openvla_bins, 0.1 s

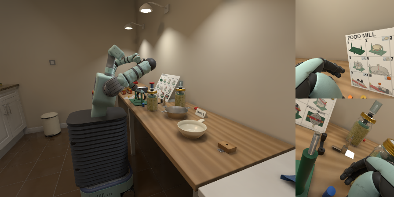R -58 1 1302, 6 87 48, 99 2 -16, 36, tips 13 15 104, 18 64 105, 4 64 105. L -17 -292 1565, 34 93 12, -35 25 -91, 81, tips 13 10 103, 18 -89 104, 3 -90 105. Base. Camera 1210, -2 -97 -25

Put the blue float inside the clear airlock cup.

128 129 128 128 128 128 116 128 128 128 128 128 128 128 128 128 128 128 128 128 128 128 255 128 128 128 128 128 128 128 128 128 128 128 128
